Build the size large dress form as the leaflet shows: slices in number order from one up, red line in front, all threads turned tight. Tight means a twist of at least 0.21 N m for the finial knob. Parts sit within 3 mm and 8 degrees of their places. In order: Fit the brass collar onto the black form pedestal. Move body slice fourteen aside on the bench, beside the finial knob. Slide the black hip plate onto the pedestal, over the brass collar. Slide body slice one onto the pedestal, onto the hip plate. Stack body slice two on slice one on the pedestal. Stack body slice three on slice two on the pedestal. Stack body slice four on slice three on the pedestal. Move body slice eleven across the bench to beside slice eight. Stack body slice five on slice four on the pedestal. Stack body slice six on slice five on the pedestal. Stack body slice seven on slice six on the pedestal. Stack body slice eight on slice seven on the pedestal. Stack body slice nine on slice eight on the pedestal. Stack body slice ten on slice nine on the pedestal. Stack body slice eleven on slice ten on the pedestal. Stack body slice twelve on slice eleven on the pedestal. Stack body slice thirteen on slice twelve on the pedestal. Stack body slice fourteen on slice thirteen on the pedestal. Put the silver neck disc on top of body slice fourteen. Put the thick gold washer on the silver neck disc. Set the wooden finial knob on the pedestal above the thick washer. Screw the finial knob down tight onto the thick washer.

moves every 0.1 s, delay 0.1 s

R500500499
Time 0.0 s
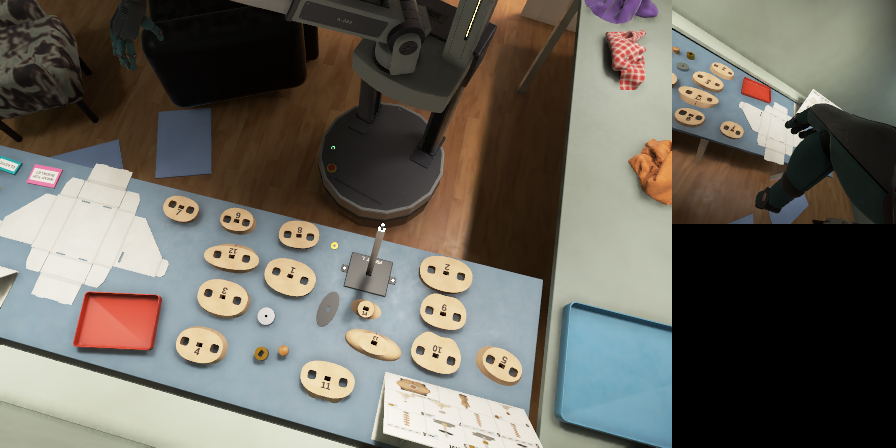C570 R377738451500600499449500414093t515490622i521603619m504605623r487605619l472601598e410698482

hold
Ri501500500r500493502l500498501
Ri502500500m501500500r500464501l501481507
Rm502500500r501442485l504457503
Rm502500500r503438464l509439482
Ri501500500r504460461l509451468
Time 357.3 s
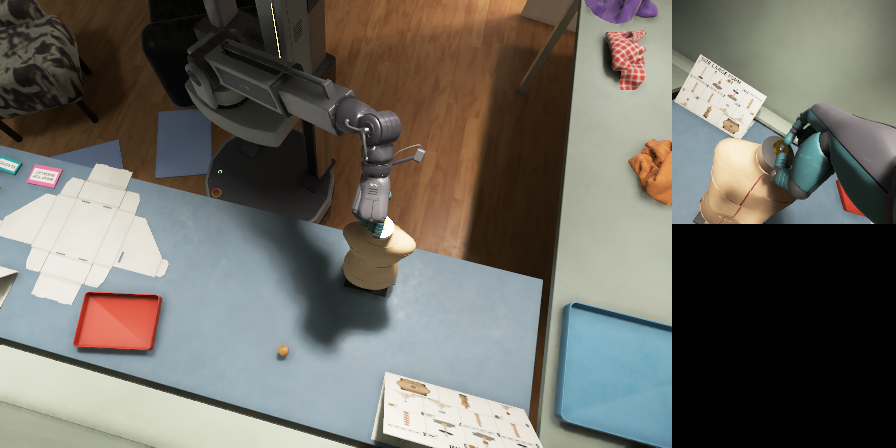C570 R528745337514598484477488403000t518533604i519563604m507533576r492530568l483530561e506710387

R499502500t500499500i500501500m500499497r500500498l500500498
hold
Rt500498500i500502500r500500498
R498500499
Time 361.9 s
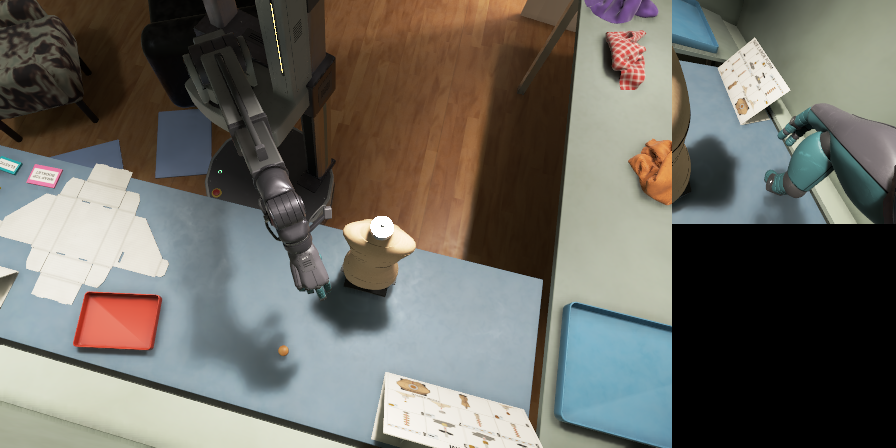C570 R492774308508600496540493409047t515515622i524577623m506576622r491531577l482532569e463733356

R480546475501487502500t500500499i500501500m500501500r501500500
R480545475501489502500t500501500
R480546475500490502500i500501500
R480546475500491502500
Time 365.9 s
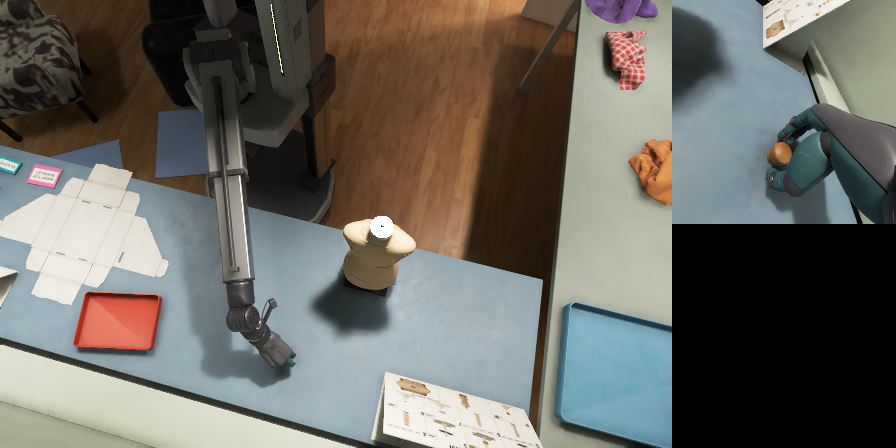C570 R464855274500600501573500431044t515518622i524577623m507577623r491532579l482532570e436799315

Rt500511500i500489500m500489500
Rt500510500m500489500
Rt500509500i500494500m500495500
Rt500504498m500498499r500500499
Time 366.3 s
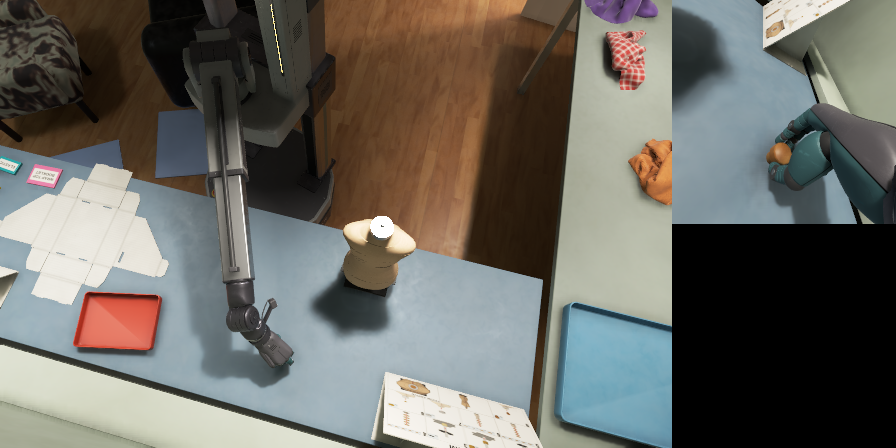C570 R464855274500600500573500431026t515526623i524567623m507567624r491532579l482532570e436799315

Rt502518493i498489498m499491496r500499496l501500498
Rt504531486i497482495m499484493l501499496
Rt505536483i497481494m499482492r500499496l502499496
Rt505537483i497480494m499480492r500499496l502499496
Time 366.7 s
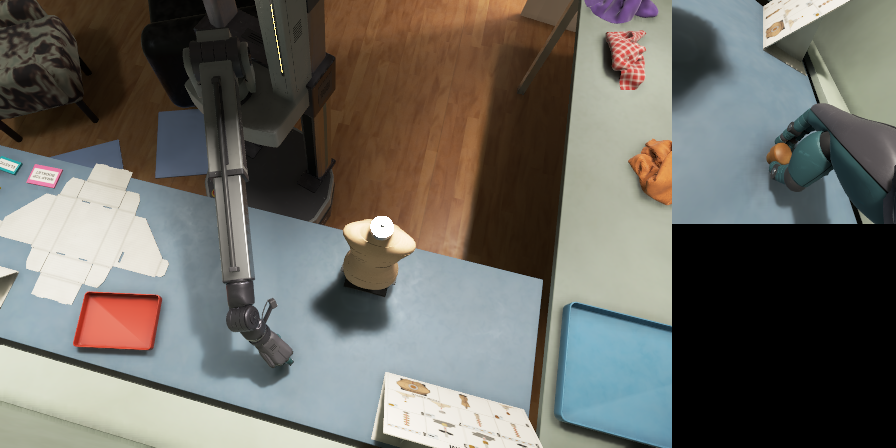C570 R464855274500600501573500431024t515527622i524565623m506567623r491531576l482531567e436799315

Ri497479494r500499496l502500496
Rr500499496l501499496
Rt505536482r500499496l501499496
Rr500499496l500500497
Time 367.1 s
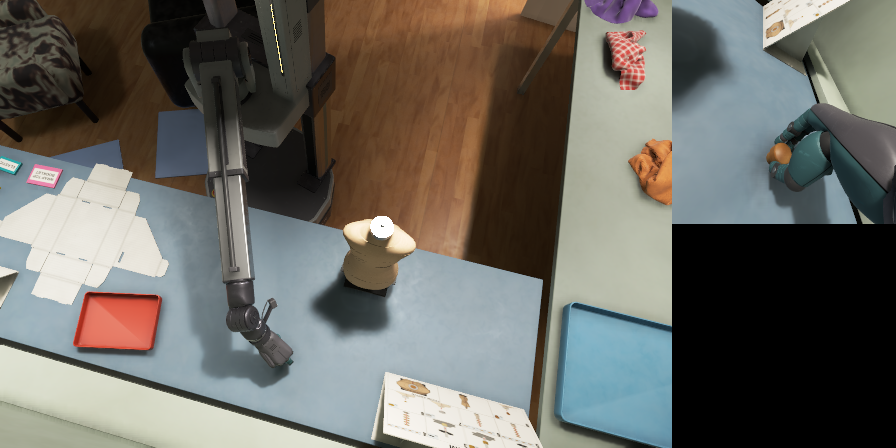C570 R464855274500600501573500431023t515527622i524565623m506566623r491530572l484530562e436799315

R499498500r500499496
R499495500r500499496l500501498
R499489500r500500496
R499483500t505536483r500500496l500501498
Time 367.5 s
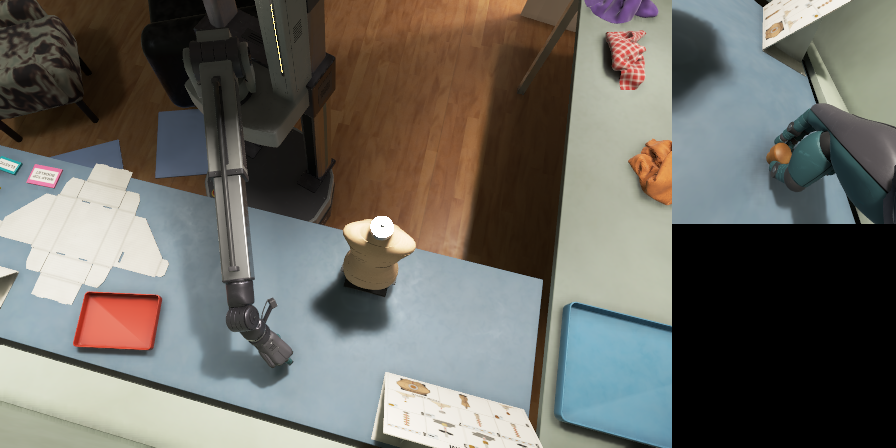C570 R464854274500600501573500431023t515528622i524565623m506566623r492528568l483531558e436799315

R500476503500499500500
R504467509500498500500t504535483m500481491r500500496
R510462518500497500500t504534484i497480494m500482492
R518466528500497500500
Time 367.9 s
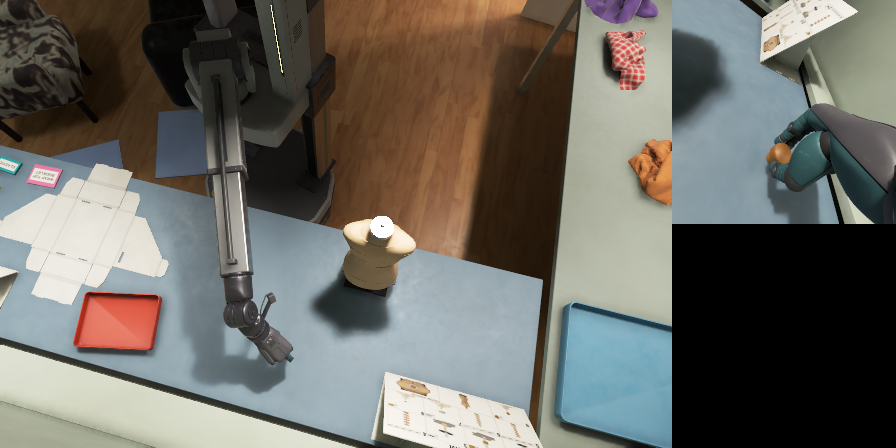C570 R465842277500600500574500433023t515527622i524565623m507566623r492529565l483531556e437790316

R524468532500496499500
R525464530500495499500
R524459525501495500500
R522455519501494500500
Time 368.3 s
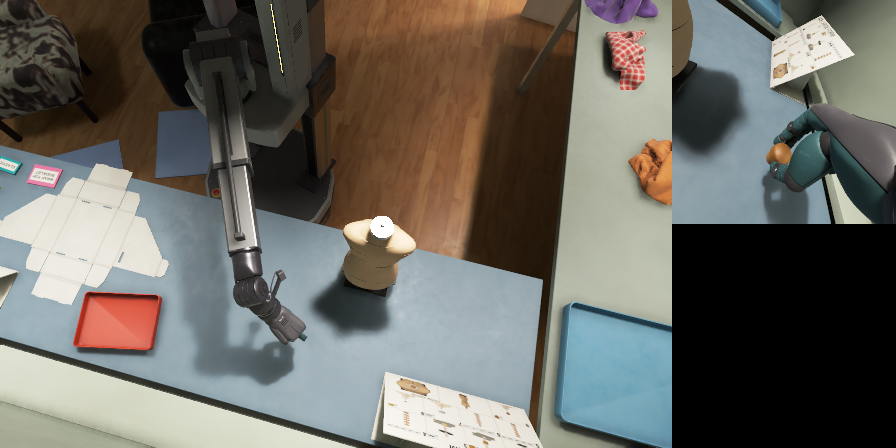C570 R475827290500600500578500438023t514527622i526564623m507566623r492529564l483531556e443777328

R520452514501494500500t506535483m498481491
R518451510500494499500
R517449508500493499500
R516449507501493500500t507536483
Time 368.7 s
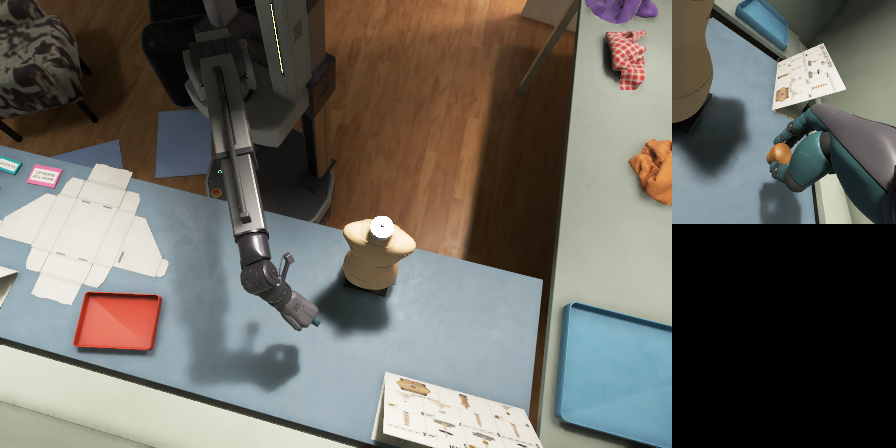C570 R484806296500600500583500445023t514527622i526564623m507566623r492529564l483531556e450760332

R515450505501493500500
R515449504500492499500
R515449504500492499500t507536482i495480494m498480491
R515448504501492500500
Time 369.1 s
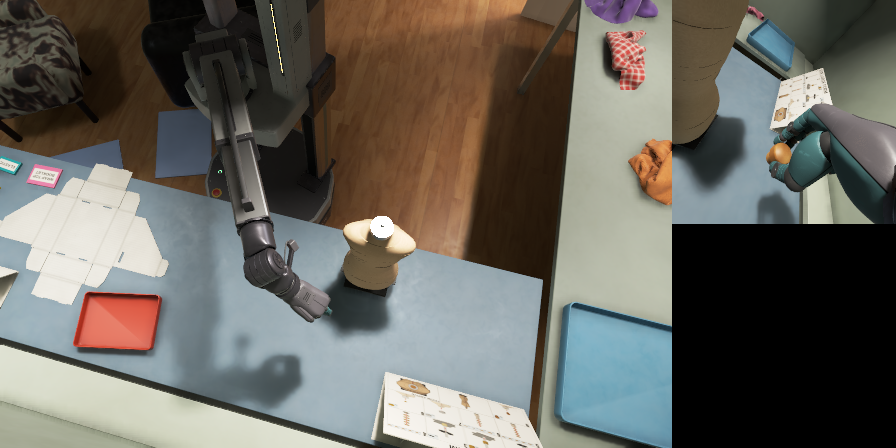C570 R491784298500600500589500455023t515527622i526564623m507566623r492529564l483531556e456741332

R515448503501492500500
R515448503501492500500
R515448503500492499500t503535484m502482492
R515449503500492499500
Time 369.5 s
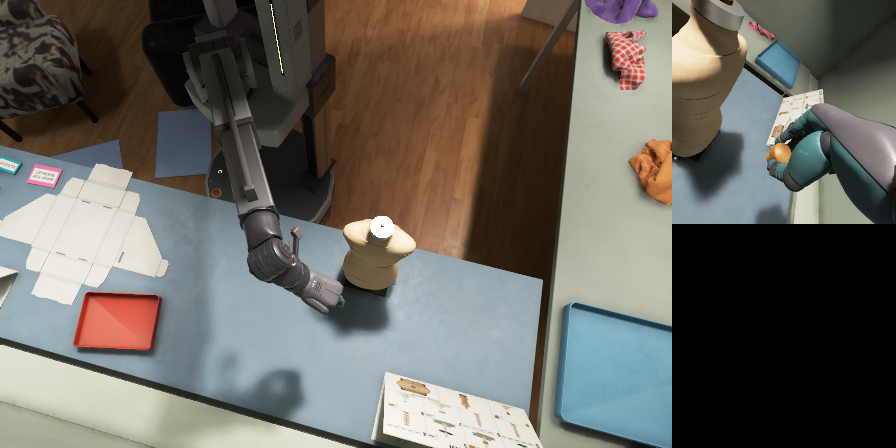C570 R498762300499600500594501465022t518528622i524564623m504565623r492529564l483531556e461721329

R516450504501492500500t501534484m501483492
R519449506501492500500
R521451509500492499500t501532486i497481495m499484493
R523455512500492499500t501532486i497482495
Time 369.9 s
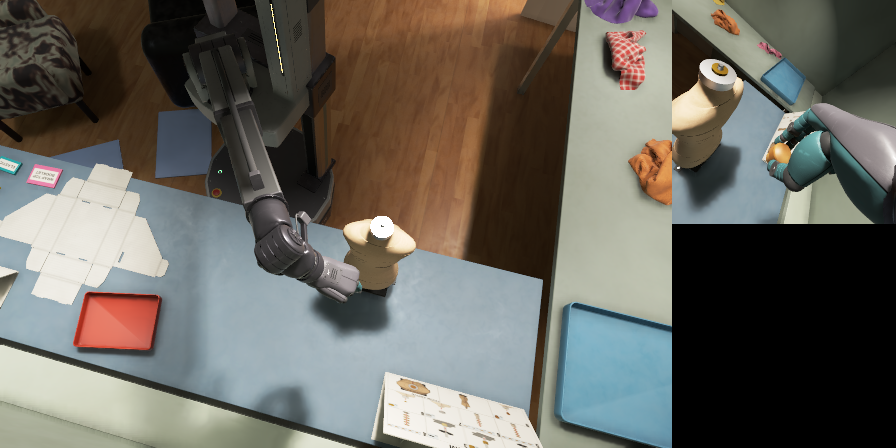C570 R507740303500600500597500477022t518527622i524564623m505565623r492529564l483531556e468702327

R527464518500493500500t500531486m500485493
R531479527500493500500t500531487i496484495
R531496533501493500500t501530487m500486493
R526511532501494499500t502530488i497485496
